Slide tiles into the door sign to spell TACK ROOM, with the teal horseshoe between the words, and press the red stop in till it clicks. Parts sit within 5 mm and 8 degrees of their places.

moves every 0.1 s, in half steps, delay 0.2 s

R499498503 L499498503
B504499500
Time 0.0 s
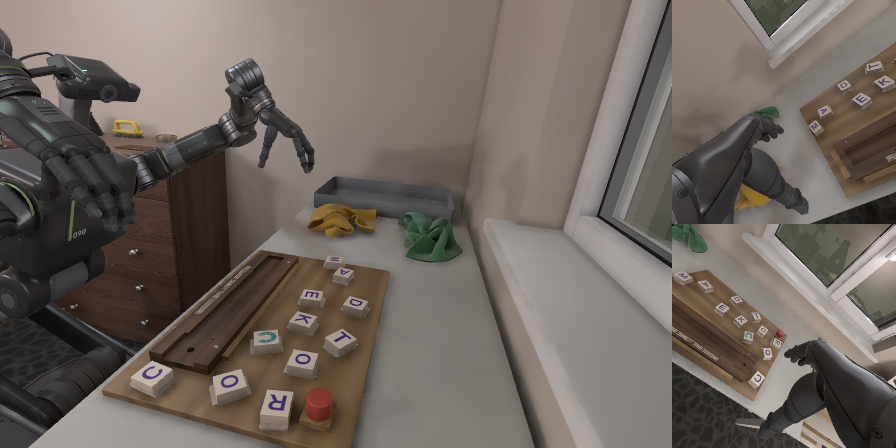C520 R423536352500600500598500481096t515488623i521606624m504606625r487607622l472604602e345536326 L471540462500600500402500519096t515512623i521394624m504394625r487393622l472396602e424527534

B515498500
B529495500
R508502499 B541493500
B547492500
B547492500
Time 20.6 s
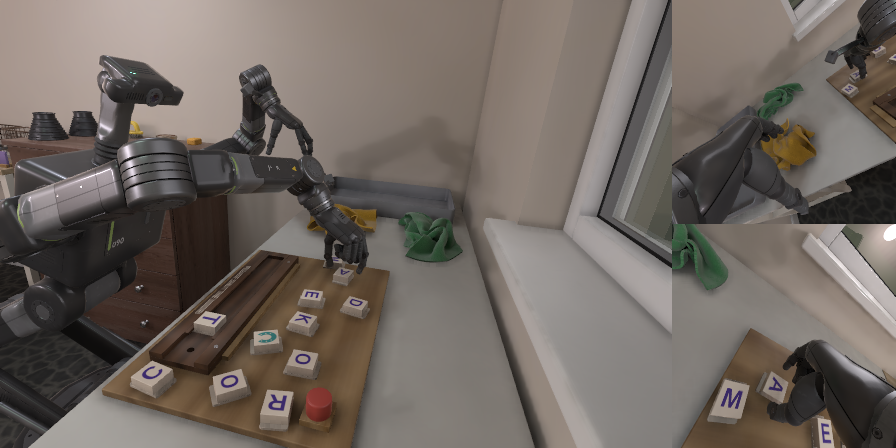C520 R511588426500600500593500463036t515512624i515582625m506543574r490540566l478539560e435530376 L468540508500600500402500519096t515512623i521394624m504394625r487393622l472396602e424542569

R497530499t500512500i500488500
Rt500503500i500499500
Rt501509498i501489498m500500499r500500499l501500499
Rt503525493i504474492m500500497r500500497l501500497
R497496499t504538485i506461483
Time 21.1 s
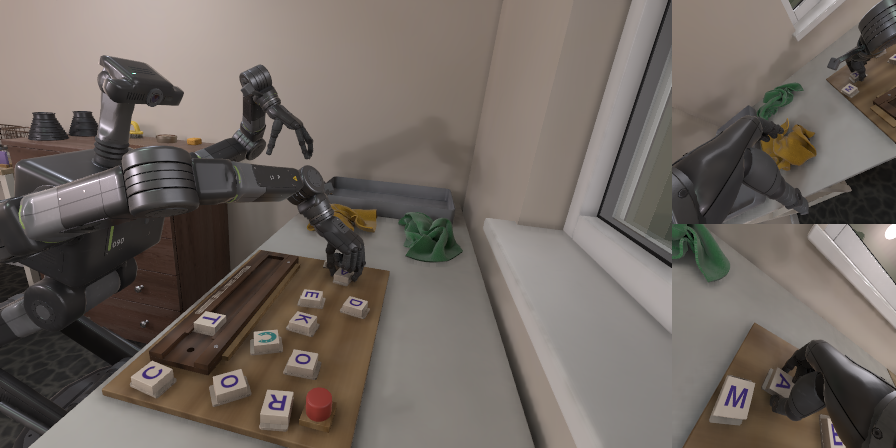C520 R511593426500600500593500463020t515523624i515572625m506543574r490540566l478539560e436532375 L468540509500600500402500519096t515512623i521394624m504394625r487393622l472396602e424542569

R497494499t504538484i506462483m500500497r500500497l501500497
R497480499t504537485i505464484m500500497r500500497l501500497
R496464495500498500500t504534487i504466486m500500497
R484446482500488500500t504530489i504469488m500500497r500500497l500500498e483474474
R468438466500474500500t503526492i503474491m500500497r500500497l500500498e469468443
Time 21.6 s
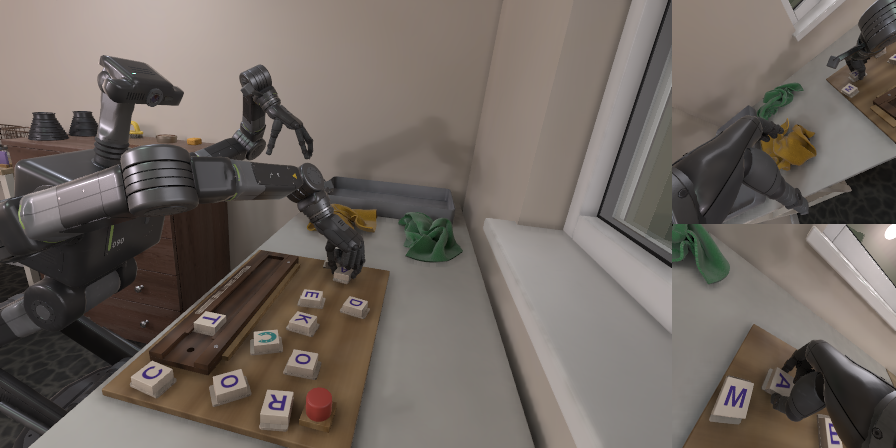C520 R511590426500600500593500463016t515525624i516569625m506543569r490540561l479539555e435531375 L468540509500600500402500519096t515512623i521394624m504394625r487393622l472396602e424542569

R448452445500458500500t502522494i502477493m500500497l500500498e456478405
R435482431500448500500t502518495i503481494m500500497r500501498l500501498e446498381
R430492422502444499500t502516496i502483496e435510374
R426496421502442499500t501515496i502485496m500501498r499501499l500501499
R426498421501442502500i502484496r499501499l500501499
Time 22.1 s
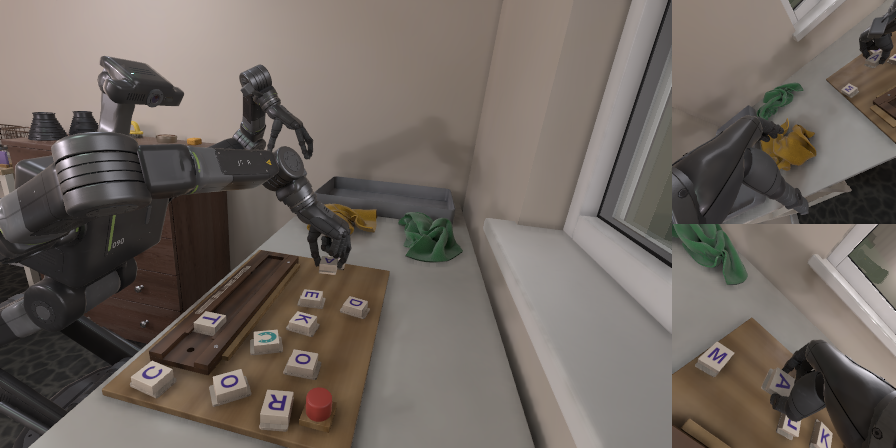C520 R498581412500600500600500499017t515524624i515569625m506544564r491541558l479540552e422527350 L468540508500600500402500519096t515512623i521394624m504394625r487393622l472396602e424542569

R428498423501444502500t501518496i502482495m500501499
R428498422501444502500t502520495i503480494r500501499l500501499
R426500421500442500500t502521494i503479493r500501499e419544426
R426500421500442500500i504479494r500502499
R428498422501442502500
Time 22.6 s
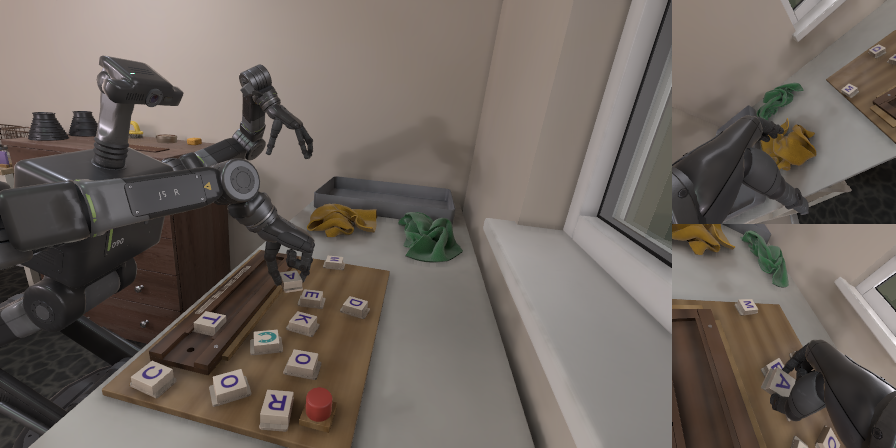C520 R480581392500600500588500548018t515524624i515569625m506545563r490542556l478542551e402537325 L468540508500600500402500519096t515512623i521394624m504394625r487393622l472396602e424542569

R428500421501442502500
R428500421501442502500t502522494i503478493
R428500422501444502500
R428500422501444502500e452522482
R432508428501448502500
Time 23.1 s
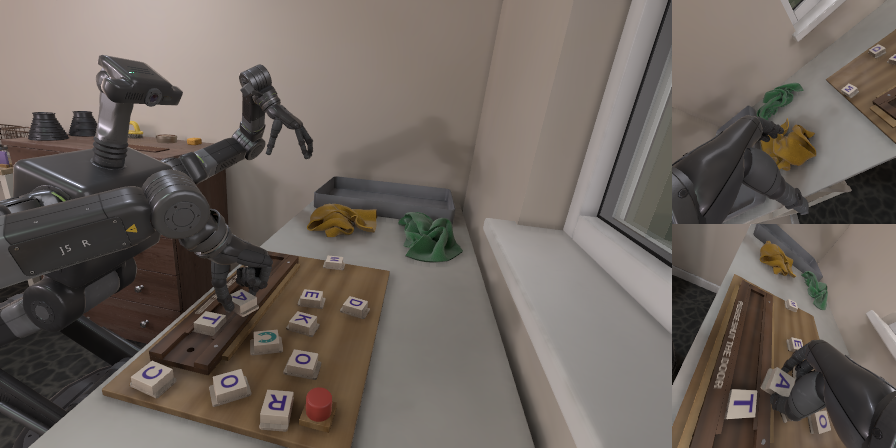C520 R461581372501600500553499585018t515524624i517569625m506545563r490543556l478542551e384549314 L468540508500600500402500519096t515512623i521394624m504394625r487393622l472396602e424542569

R441516437501456502500
R462524460499474503500
R481528481499488503500
R494518496
R497508499
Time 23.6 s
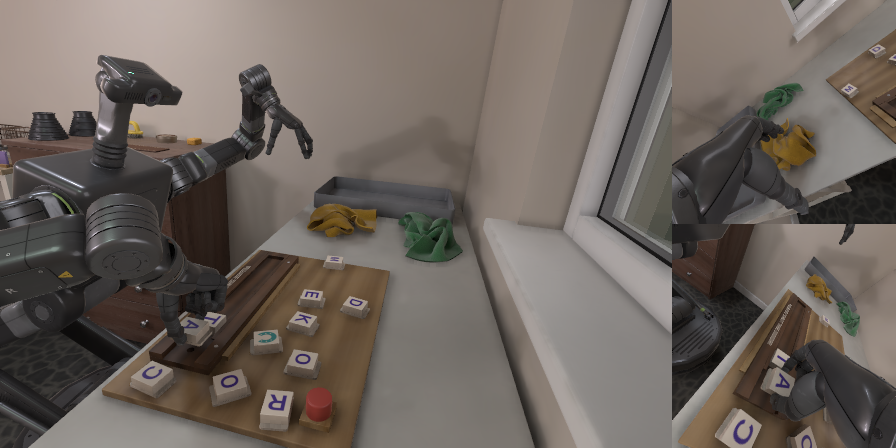C520 R449586358501600501525499597018t515524624i517569625m506545563r490543556l478542551e375553311 L468540508500600500402500519096t515512623i521394624m504394625r487393622l472396602e424542569

R498498501
hold
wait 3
R501498502
hold
hold
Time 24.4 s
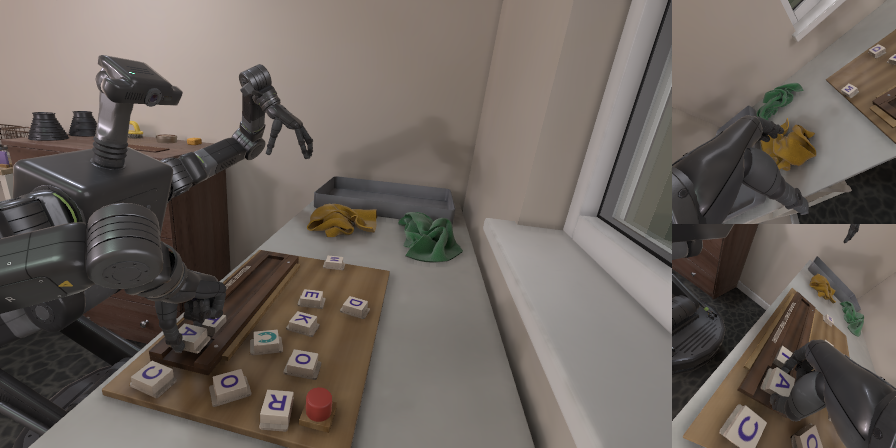C520 R449587358500600500524500597018t515524624i517569625m506545563r490543556l478542551e375554311 L468540508500600500402500519096t515512623i521394624m504394625r487393622l472396602e424542569

hold
R496500501500504500500t503522494
R494504500500506500500
R494508500
R496512499
R498514501
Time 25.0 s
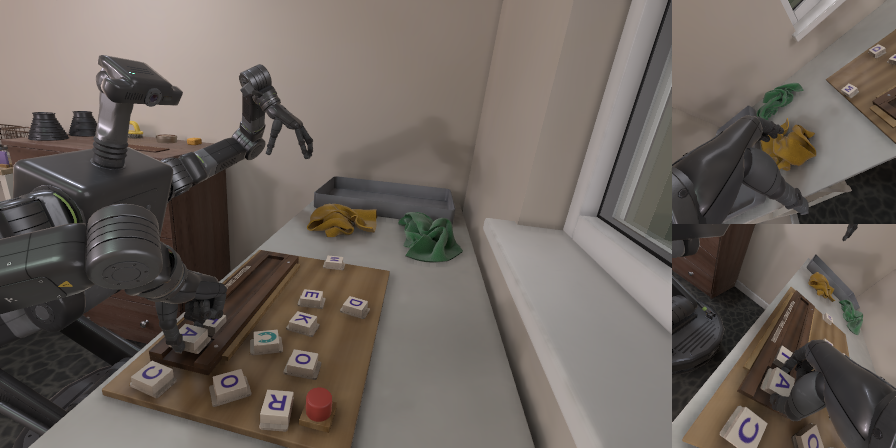C520 R449588358500600500527500596018t516524624i517569625m506545563r490543556l478542551e374554311 L468540508500600500402500519096t515512623i521394624m504394625r487393622l472396602e424542569

R499512503
R499508511
R502502520
R507500534
R510500543500498500500t504523493
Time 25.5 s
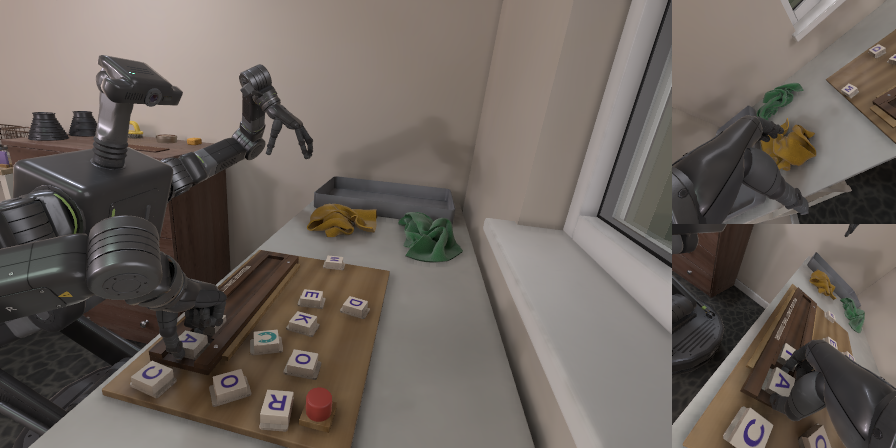C520 R449591360500600500527500596018t516524624i517569625m506545563r490543556l478542551e374555311 L468540508500600500402500519096t515512623i521394624m504394625r487393622l472396602e424542569

R509500547e530488507
R508500544499498498500i501477493 Le498498501
R506500538499498498500t503524493
R504500526500498500500
R501500515t502522493i504479493
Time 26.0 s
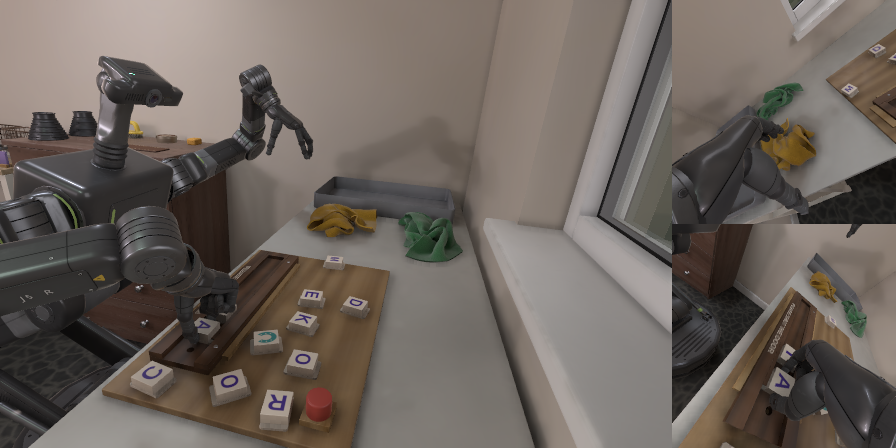C520 R451591370500600500526500597018t517524624i515569625m506545563r490543556l478542551e380552312 L468540508500600500402500519096t515512623i521394624m504394625r487393622l472396602e423542569

Rt502521494i503480494
Rt502519495i503482495
Rt502520495i503482495
hold
R498498501t501510498i501491498
Rt500501500i499500500
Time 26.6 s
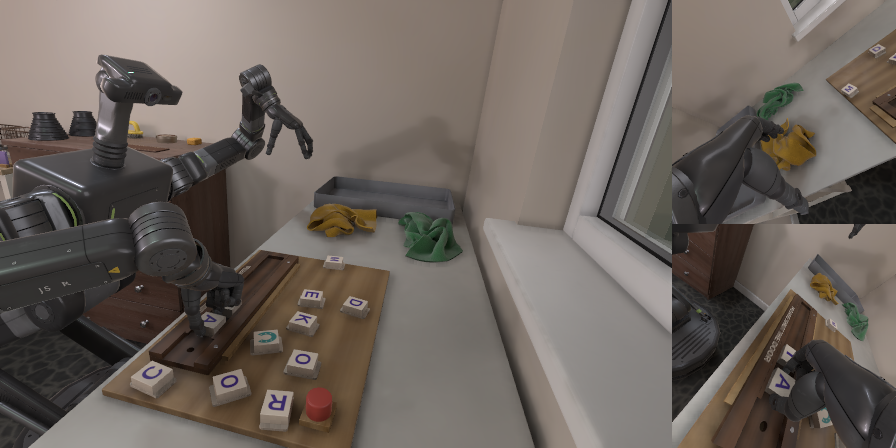C520 R452591372500600500525500597018t516523624i515568625m506545563r490543556l478542551e381552313 L468540508500600500402500519096t515512623i521394624m504394625r487393622l472396602e423542569

R498496501t500499500i500501500
Rt500499500i500501500
R498488501t500498500i500502500
R498470501t500498500i500502500
R492456484500502500500t500496500i500503500
R483452453500506500500t500498500i500503500m500499504r500499502l500499501
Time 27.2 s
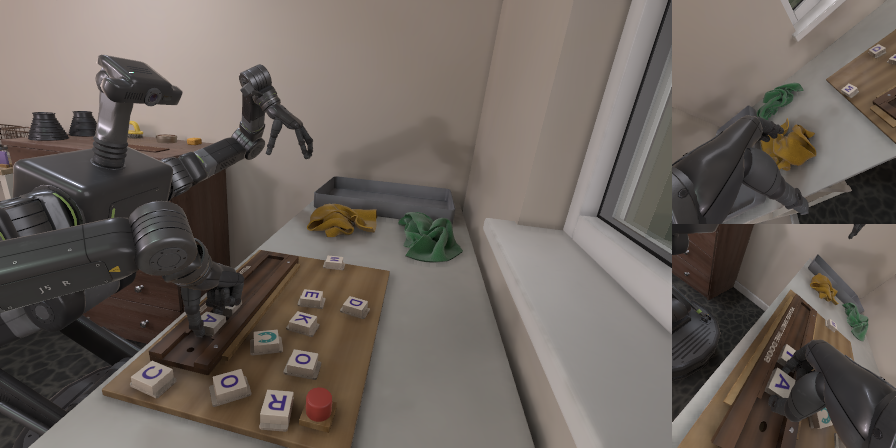C520 R452590372500600500525500597023t516521624i514571625m506545563r490543556l478542551e382551313 L468540508500600500402500519096t515512623i521394624m504394625r487393622l472396602e423542569

R471464423500510500500t499499500m500499506r500498506l501498505
R463480407500514500500m500500507r500499504l500499504
R461500401500514500500m500500506r500497504l500499503
R464514404500512500500m500500505r500498504l500500502
R473526429500510500500
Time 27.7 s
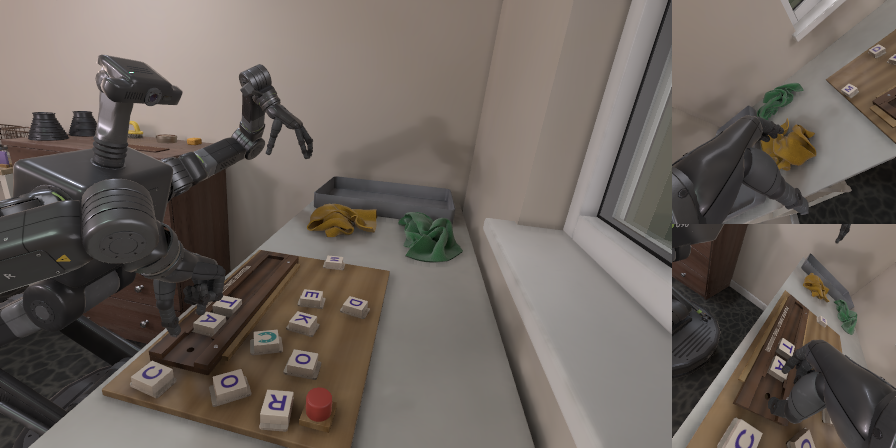C520 R446581356500600500533500594026t515518624i514575625m506544569r490542560l478540555e368554310 L468540508500600500402500519096t515512623i521394624m504394625r487393622l472396602e423542569

R485534461m500500502l501500502
R494528487498502501500r500500502
R497514499l500500502
Rr500501501l500500502
Rr500501501
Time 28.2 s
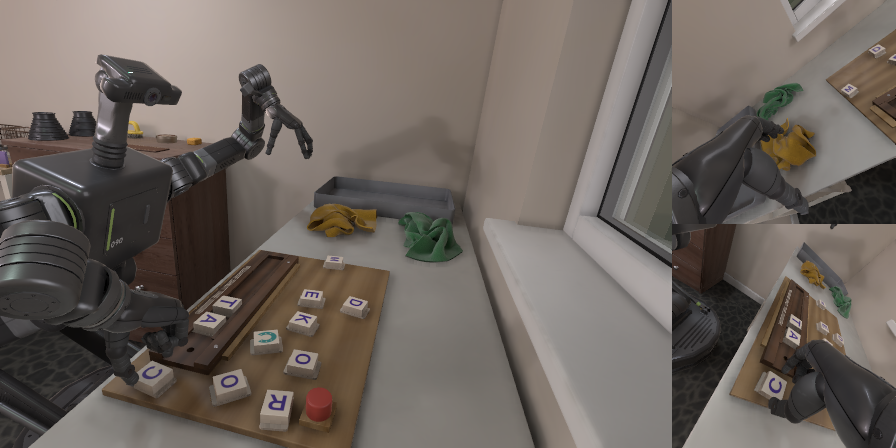C520 R441588343500600500538500592026t515518624i514575625m506544574r490539565l479540557e361557310 L468540508500600500402500519096t515512623i521394624m504394625r487393622l472396602e423542569

hold
hold
R498506501m500500501
R496516501
R496520501
R498518501
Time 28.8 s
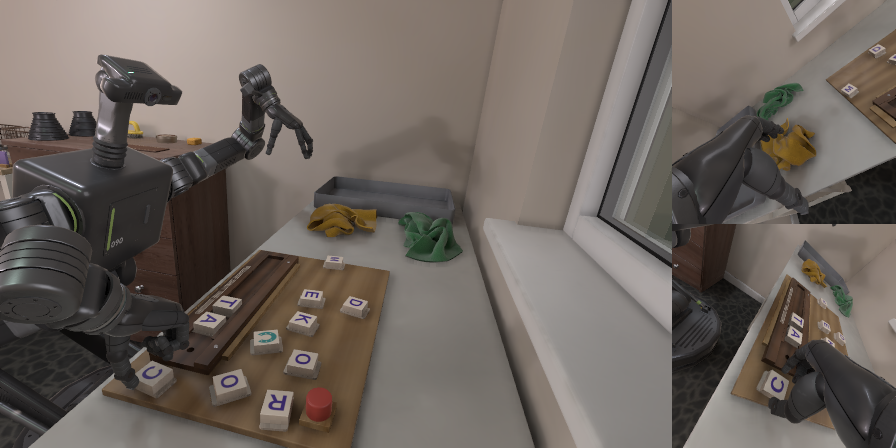C520 R441590343500600500538500592026t515518624i514575625m506543574r490540566l478540559e361558310 L468540508500600500402500519096t515512623i521394624m504394625r487393622l472396602e423542569

hold
R498502501
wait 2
R498500501t500505500i501495500
hold
Rt499505500i500495500
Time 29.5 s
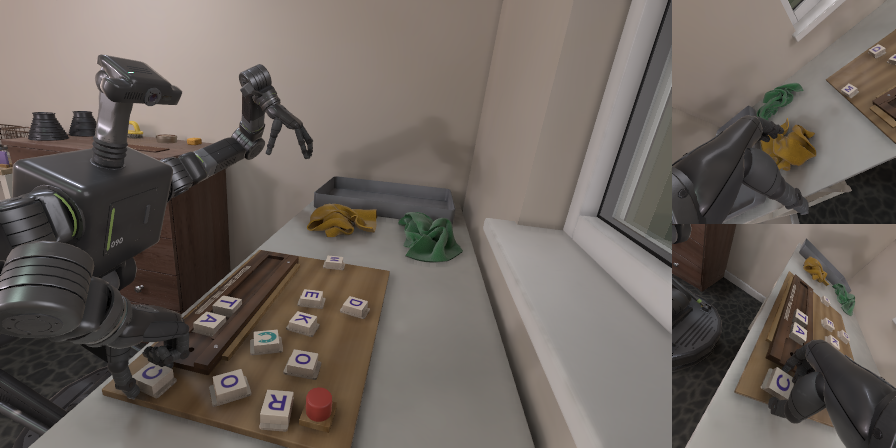C520 R441593343500600500538500592026t515518624i515575625m506543574r490540566l478540559e360558310 L468540508500600500402500519096t515512623i521394624m504394625r487393622l472396602e423542569

R500496500t500504500i500496500
R498482501t501507498i501492498m500500499r500500499
R498468501500504500500t502522493i503478493m500500497r500500497l501500498
R499464503500528500500t503535487i505466486
R499468503500552500500t503533488i505469488m500500497r500500497l501500497
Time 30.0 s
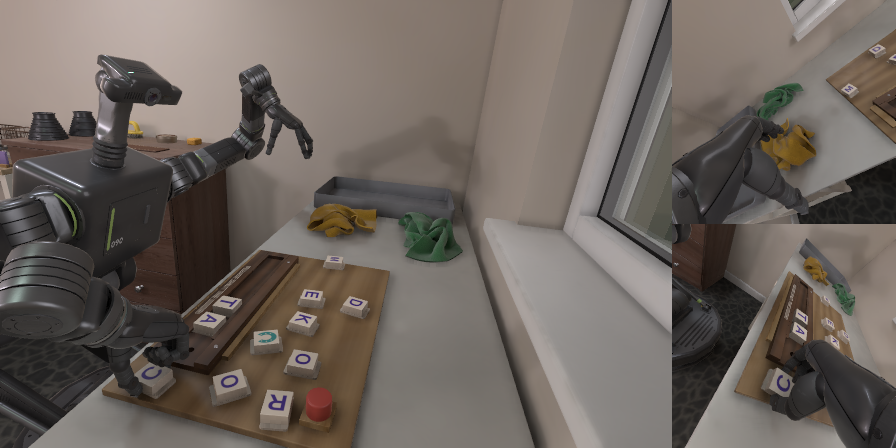C520 R441591343500600500538500592019t515523624i515570625m507543574r490540566l478540559e360558310 L468540508500600500402500519096t515512623i521394624m504394625r487393622l472396602e423542569

R499474503500566500500t503533488i504468487m500500497r500500497
R500478506500572500500t504532489i505469488m500500497r500500497l500500498
R503480510500572500500t503529490i505472490m500500497r500500497l500500498
R504482511500572500500t503527492i501474491m500500497r500500497l500500498
R506486513500572500500t504525492i501475491m500500497l500501498
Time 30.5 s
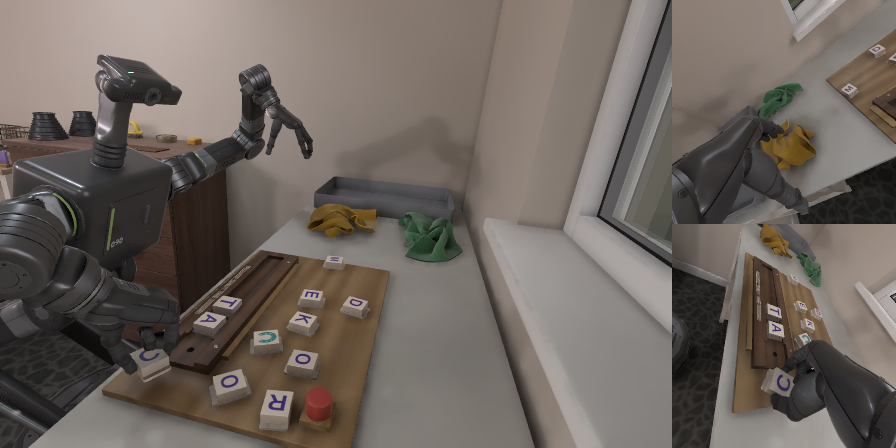C520 R441584344500600500579500562017t515525624i518569625m507544569r490540561l479540555e352559310 L467540508500600500402500519096t515512623i521394624m504394625r487393622l472396602e423542569

R508488516499574498500t504523493i503477493m500500497r500501497l500501498
R508490518499574498500t503521494i504479494m500500497l500501498
R506492519500572500500t501520495i503481495m500501498l500501498
R508494518502572499500t501519495m500501498r499501499e546474500 Le499500498
R508496518500572500500m500501499e558468504
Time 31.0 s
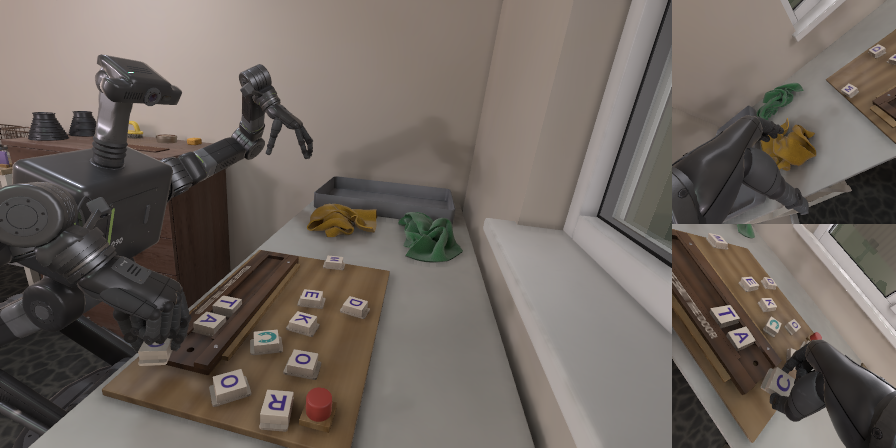C520 R443582348500600500600500501017t516524624i516569625m507544564r490541557l478541552e355558310 L468540508500600500402500519096t515512623i521394624m504394625r487393622l472396602e423542569

R508496516500574500500t501519495i502482495r499502499e571464506
R508498518500574500500e583462511
R508498518500572500500i503481495e587460516
R506498519500574500500e592460523
R506502519501574502500e588452530
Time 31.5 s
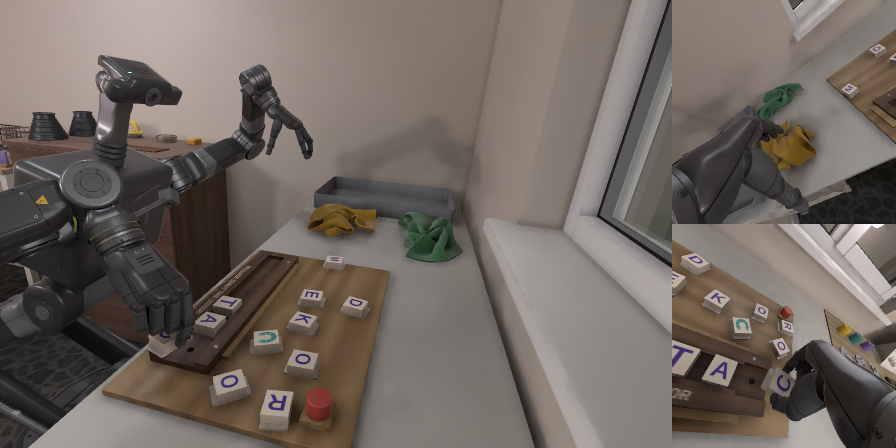C520 R446581352501600500580500440018t516524624i514569625m507545563r490543556l478542551e373549312 L468540508500600500402500519096t515512623i521394624m504394625r487393622l472396602e424542569

R508504518501572502500e580442537
R508504516500572500500e569434545
R505506515500574500500e560430550
R504508513500574500500e551428553
R506510511500570500500e545434555
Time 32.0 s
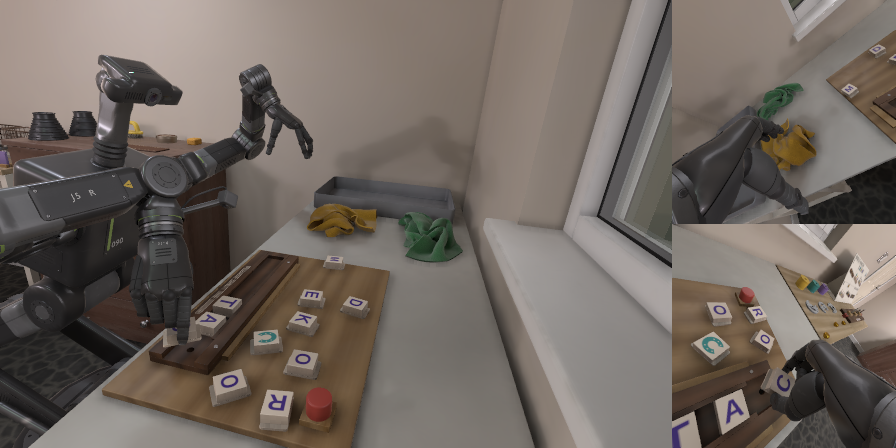C520 R448583357500600500527500404018t516524624i515569625m507545563r490543556l478542551e392534321 L468540508500600500402500519096t515512623i521394624m504394625r487393622l472396602e424542569

R502518508500558500500e536452547
R499520504500542500500e525472532
R498512501500522500500e514488517
Re504494507
hold
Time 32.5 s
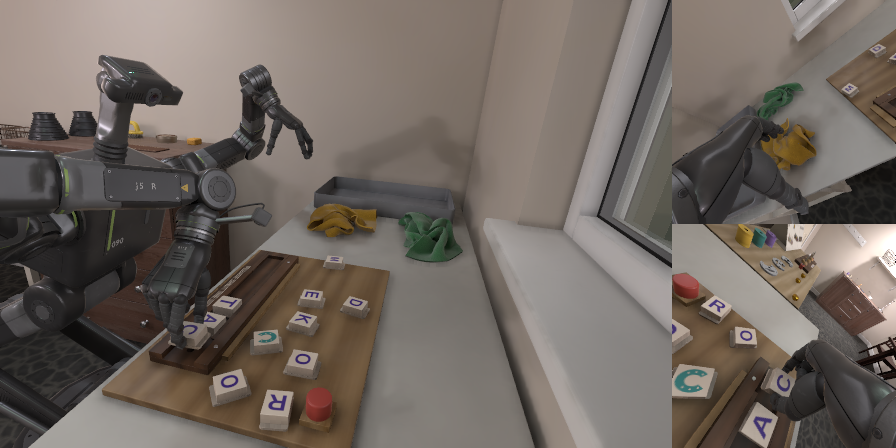C520 R449587359500600500477500403018t515524624i515569625m507545563r490543556l478542551e400523331 L468540508500600500402500519096t515512623i521394624m504394625r487393622l472396602e424542569

hold
hold
R497502499
R497504497502498499500
R497508497
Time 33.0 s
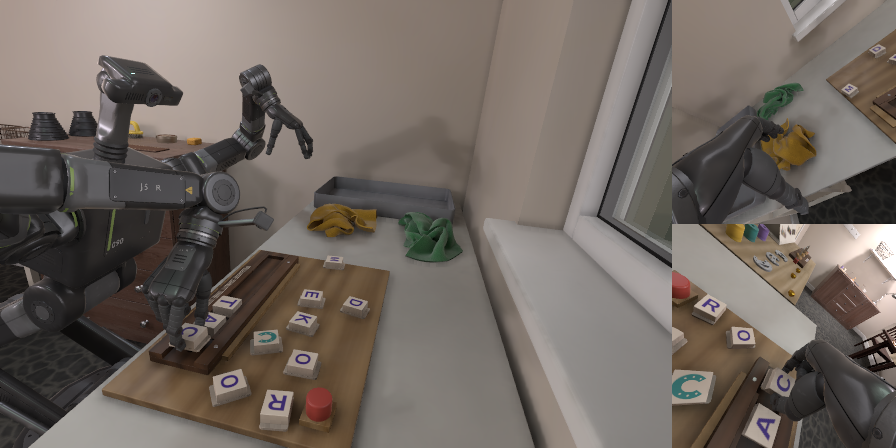C520 R449587359500600500476500403018t515524624i515569625m507545563r490543556l478542551e400523331 L468540508500600500402500519096t515512623i521394624m504394625r487393622l472396602e424542569

R497512499
R497514499
R498514501
R501508510
R504502520
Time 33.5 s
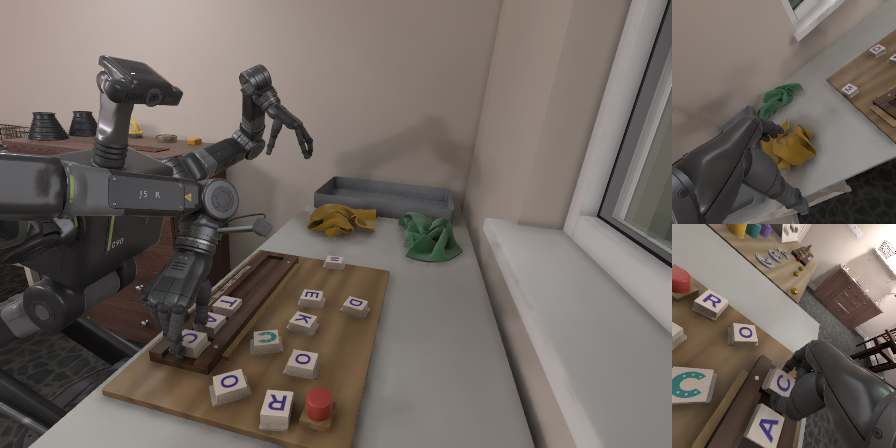C520 R449591358500600500477501403018t515524624i515569625m507545563r490543556l478542551e400524330 L468540508500600500402500519096t515512623i521394624m504394625r487393622l472396602e424542569

R507500534
R509500541t501520495i503480494
R509500547e533478542
R511500545500502500500e528468548
R507500535e521474539
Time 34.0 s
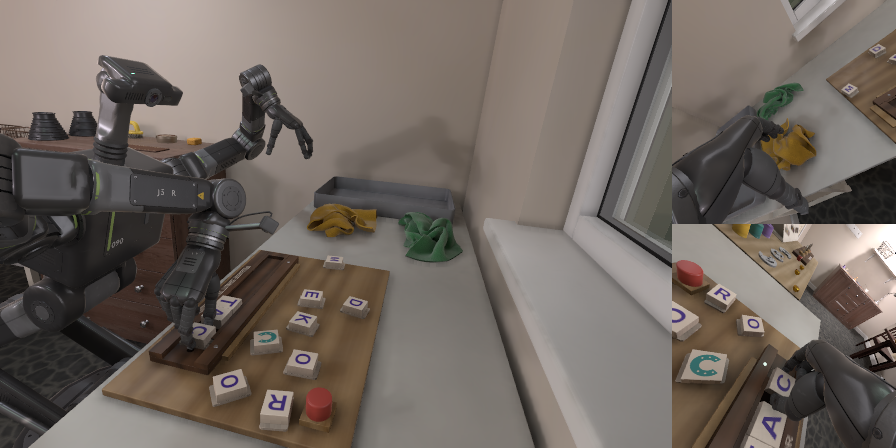C520 R451591367500600500477500403018t515524624i516569625m507545563r490543556l478542551e406522336 L468540508500600500402500519096t515512623i521394624m504394625r487393622l472396602e424542569

R504500524e516492522
R500500513
R499500504
hold
hold
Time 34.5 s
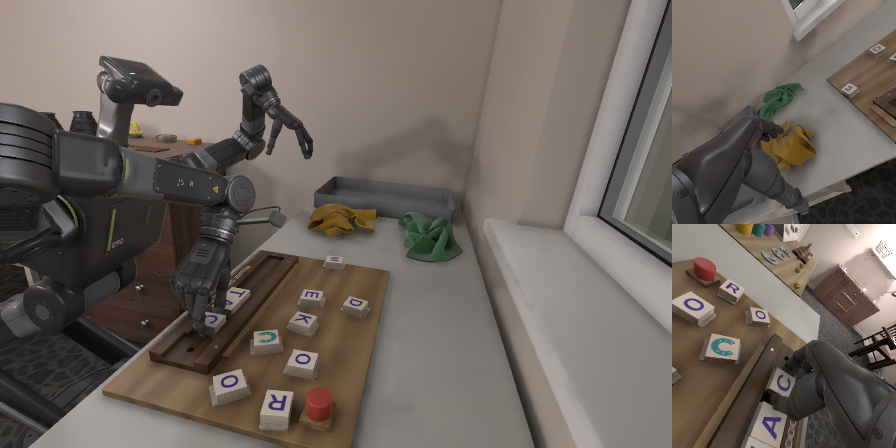C520 R452591373500600500476500403018t515524624i516569625m507545563r490543556l478542551e410518342 L468540508500600500402500519096t515512623i521394624m504394625r487393622l472396602e424542569

Rt502515496i502485496
R497498499t501505499i501495499
Rt500499500i500501500
R499494498t500499500i500501500
R499480498t500498500i500501500
R502464499t500498500i500502500
R527454504500502500500t500494500i500505500m500500502r500499501l500499501
R556456509500504500500t500490500i500510500m500499506r501497503l500500503
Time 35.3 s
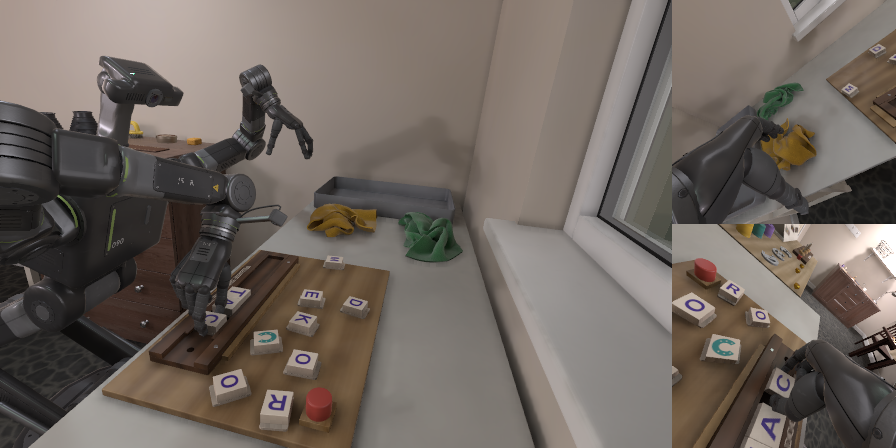C520 R453588373500600500476500403022t515522624i516572625m507545563r490543556l478542551e409517342 L468540508500600500402500519096t515512623i521394624m504394625r487393622l472396602e424542569

R583472515500506500500i499508500r500498506l500499503e545496553
R596490517500508500500m500500506r500499504l501498506e554494575
R605496518500508500500m500500506r500500503e558504582
R602500517499506498500r500500502l500500503e563524578
R595510515499506498500r500500502l500500502e563546564
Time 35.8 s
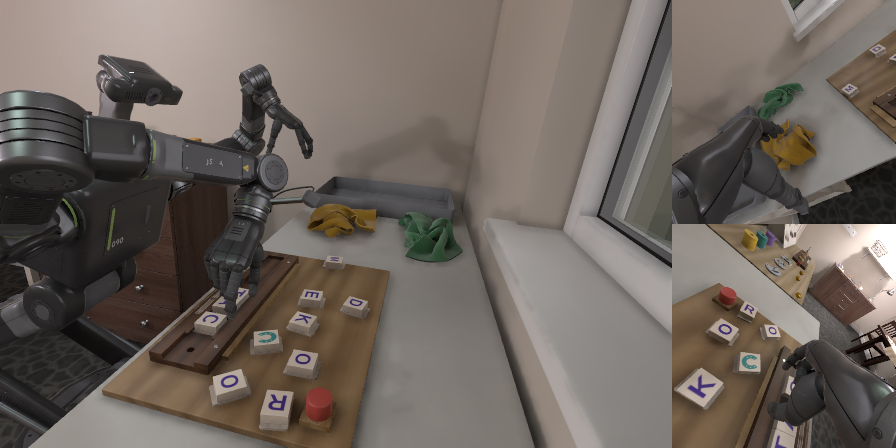C520 R471581376499600500471500404036t515512624i515582625m507544570r490540561l478540556e419516357 L468540508500600500402500519096t515512623i521394624m504394625r487393622l472396602e424542569

R582522513499506498500r500500502
R551532508r500500502
R520534504499502498500r500500502l501500501
R504520499r500500502
hold
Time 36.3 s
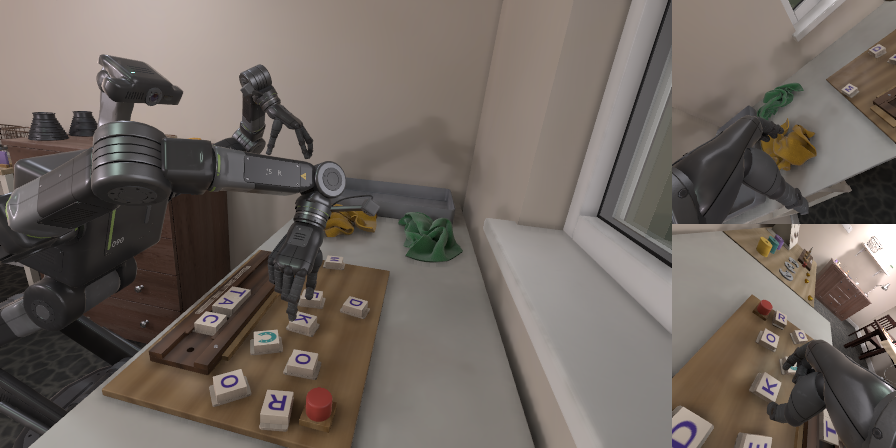C520 R491586380499600500466500406036t515512624i515582625m507544574r490540564l478539559e431526369 L468540509500600500402500519096t515512623i521394624m504394625r487393622l472396602e423542569

R497500499m500500501
hold
hold
hold
hold
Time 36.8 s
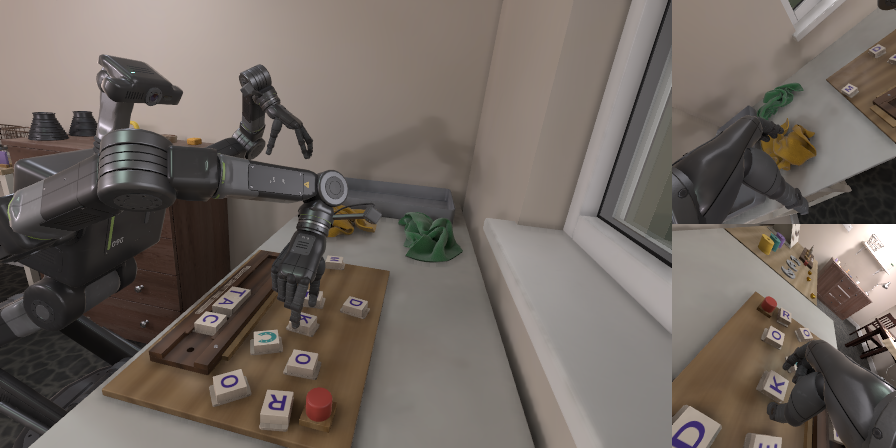C520 R492588380500600500466500406036t515512624i515582625m507544574r490540566l479539560e431527369 L468540509500600500402500519096t515512623i521394624m504394625r487393622l472396602e423542569

R497498497
hold
R497498497
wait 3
R496516499t500506500i500494500
R496534499t500511500i500489500
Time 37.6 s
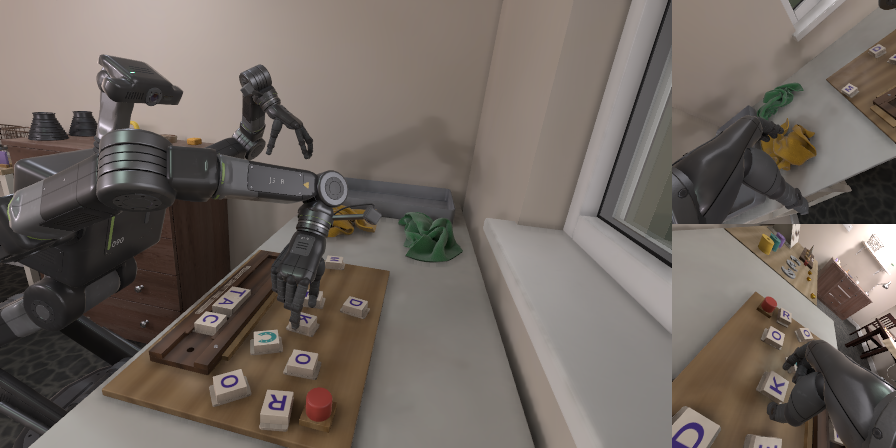C520 R492588379500600500466500406036t515512624i515582625m507544575r490540566l479539560e431527368 L468540508500600500402500519096t515512623i521394624m504394625r487393622l472396602e423542569

R497528497t500512500i500488500
Rt500510500i500494500
R497498499501500497500t500502500i500495500
Rt500504499i501491498m500500499
Rt502519495i504476493m500500497r500500498l500500498
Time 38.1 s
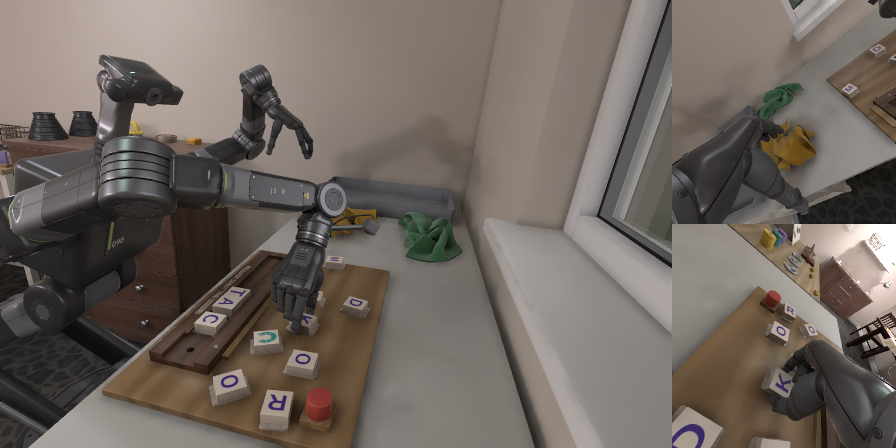C520 R491593379500600500466500406020t515523625i515571626m507544574r490540566l479539560e432529367 L468540508500600500402500519096t515512623i521394624m504394625r487393622l472396602e423542569

R497494499t504533488i506467486r500500497
R497480499t503532489i504470488m500500497l501500497
R495464497i505471489m500500497r500500497
R480448490500498500500t503528491i502472490m500500497r500500497l501501497
R460440480t509530489i490470486m500500497e466458473
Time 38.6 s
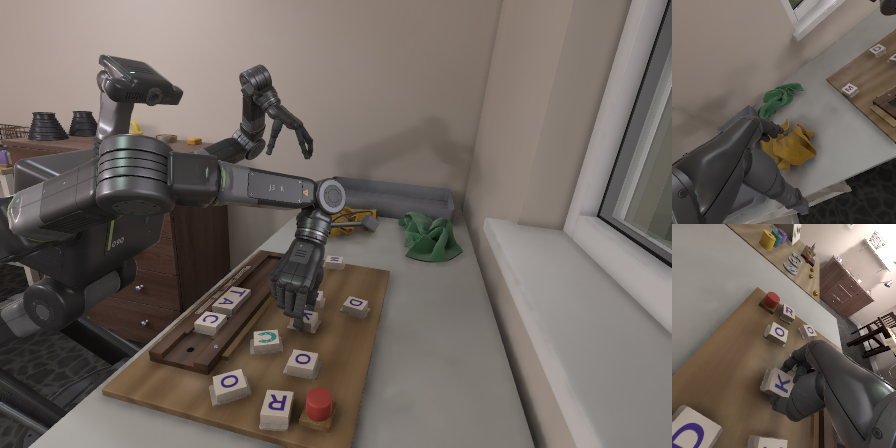C520 R491590379500600500466500406014t511525623i531565625m507544570r490540563l479539557e431527367 L468540508500600500402500519096t515512623i521394624m504394625r487393622l472396602e423542569

R434456467500496500500t515534486i490465482m500500497r500500497l500500498e453454452
R417478458500494500500t516532488i498465484m500500497l500500498
R407492453500494500500t512529491i501472489m500500497r500501497l500500498
R404498451501494502500t505523493i502479493m500500497l500501498
R405500453501494502500t498517496i502486496r500501498l500501498
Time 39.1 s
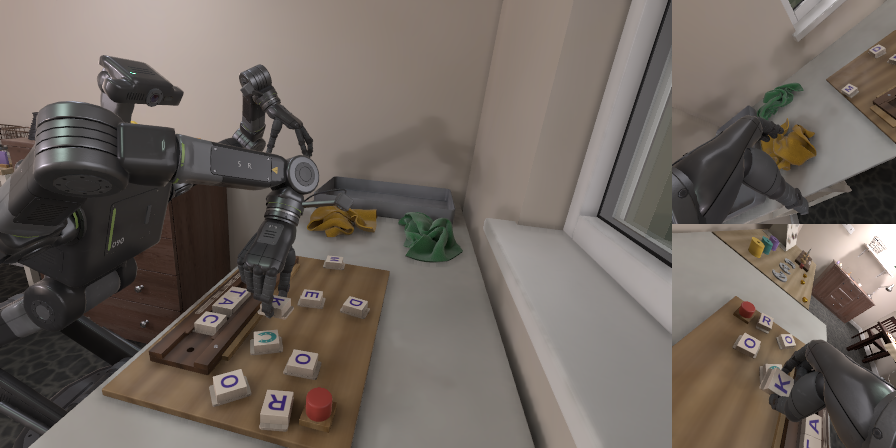C520 R475581371501600500470500405017t522523624i515567625m507544566r490540559l479540553e418517353 L468540508500600500402500519096t515512623i521394624m504394625r487393622l472396602e424542569

R405500453501494502500t495512498i501490498m500501498r500501499e428492433
R412508455501494502500t495509498i501491498l500501499
R422518460t497509498i501491498r499501499
R450526474501498502500r499501499
R477528489t500513497i502487497r499502499
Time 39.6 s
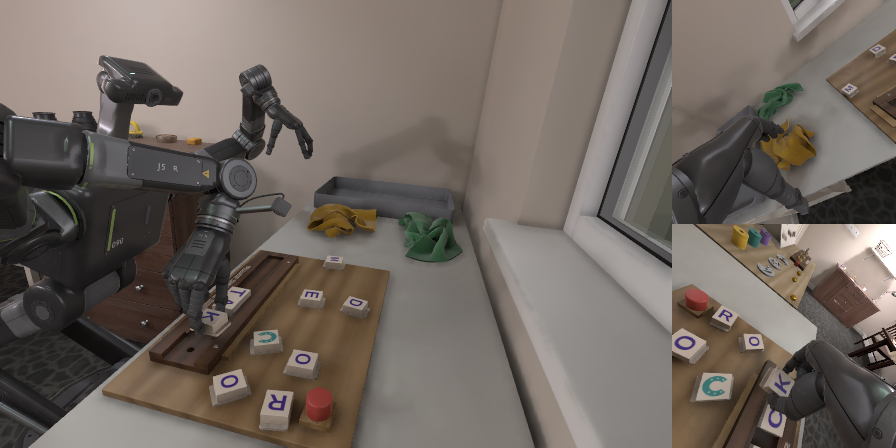C520 R452583360501600501475501403019t518522624i514568626m507545563r490542557l478542551e400517335 L468540508500600500402500519096t515512623i521394624m504394625r487393622l472396602e424542569

R493518498498498501500t500516497i502484496
Rt500518496i503483495
R498498501500500500500t500519496i503482495
R497498499t500517496
Rt499516496i502483495
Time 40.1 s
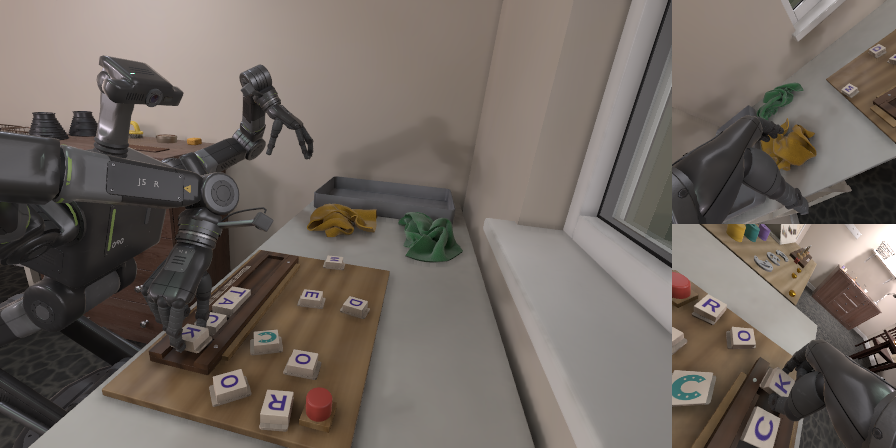C520 R449587358500600500476500403019t518523624i515568625m507545563r490543556l478542551e399519333 L468540508500600500402500519096t515512623i521394624m504394625r487393622l472396602e424542569

R497500499501496504500i502484496
R495502497503490510500t499515497
R495506497503488510500
R497510499t500514497i503485496
R498512501t500514497
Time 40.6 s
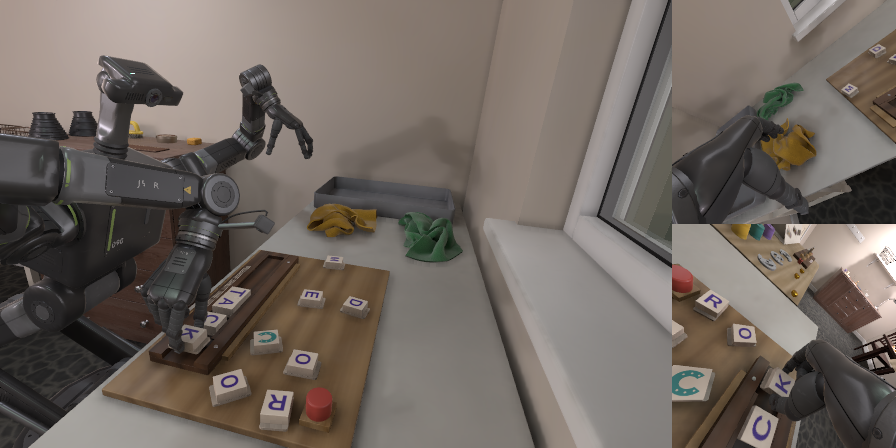C520 R448588358495600502481501402019t516523624i515568626m507545563r490543556l478542551e399519333 L468540508500600500402500519096t515512623i521394624m504394625r487393622l472396602e424542569

R497514499t500513497i502487497
R499512504
R501506515t499514497i501486496
R505500528502498499500
R508500537e526488527
